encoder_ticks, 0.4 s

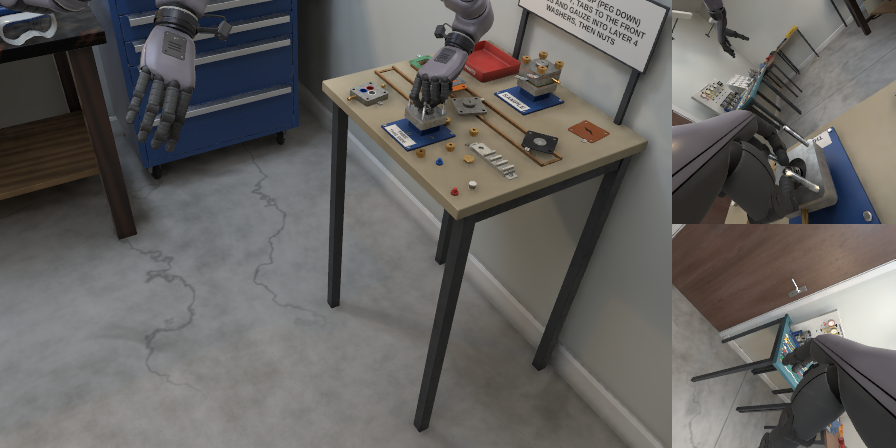R joints -17 26 135 159 94 -157, 339 -368 261, -13 -48 -87, 90 -42 10, 96, tips 15 -12 123, 26 105 124, 5 106 125, -16 106 122, -40 102 103. L joints 2 17 79 66 -81 -105, 389 251 60, 16 -18 -97, 3 98 -18, 3, tips 16 -32 110, 22 -57 109, 5 -45 63, -12 -43 56, -28 -40 52. Torso joints 705. Base. Camera 1108 -761 797, -52 53 -66, 70 72 3
1854,2344,3582,3855,3116,266,96,15,-12,123,26,105,124,5,106,125,-16,106,122,-40,102,103,2075,2241,2951,2798,1125,853,3,16,-32,110,22,-57,109,5,-45,63,-12,-43,56,-28,-40,52,705,0,0,2048

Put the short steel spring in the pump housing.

1854,2345,3582,3856,3116,267,96,15,-12,123,26,105,124,5,106,125,-16,106,122,-40,102,103,2073,2240,2951,2797,1127,851,0,17,-38,107,22,-52,106,5,-45,63,-12,-43,56,-28,-40,52,705,0,0,2048
